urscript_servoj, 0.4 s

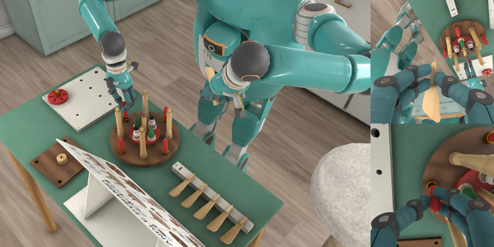R joints 74 59 -61 109 83 -87 -28, 440 -166 85, 0 7 -100, -5 100 7, 2, tips 0 -10 146, 12 9 147, -12 10 146. L joints 104 70 -68 87 -45 98 13, 432 174 337, -29 -41 -86, 81 -59 0, 1, tips 0 10 145, 12 -8 146, -12 -8 147. Torso joints 470. Base. Camera 1012 501 976, -54 -39 -75, -62 78 4
servoj([1.2975, 1.0258, -1.0583, 1.9100, 1.4572, -1.5208, -0.4906]) # right
rq_move(250) # right
set_thumb([0.000, -0.010, 0.146]) # right
set_index([0.012, 0.009, 0.147]) # right
set_middle([-0.012, 0.010, 0.146]) # right
servoj([1.8157, 1.2171, -1.1786, 1.5225, -0.7927, 1.7155, 0.2303]) # left
rq_move(253) # left
set_thumb([0.000, 0.010, 0.145]) # left
set_index([0.012, -0.008, 0.146]) # left
set_middle([-0.012, -0.008, 0.147]) # left
set_torso([0.470])
set_base([0.000, 0.000, 0.0000])

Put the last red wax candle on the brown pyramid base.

servoj([1.2795, 1.0230, -1.0660, 1.9069, 1.4386, -1.5054, -0.4961]) # right
rq_move(255) # right
set_thumb([0.000, -0.002, 0.143]) # right
set_index([0.012, 0.003, 0.145]) # right
set_middle([-0.012, 0.006, 0.144]) # right
rq_move(255) # left
set_thumb([0.000, -0.001, 0.141]) # left
set_index([0.012, -0.001, 0.143]) # left
set_middle([-0.012, 0.002, 0.142]) # left
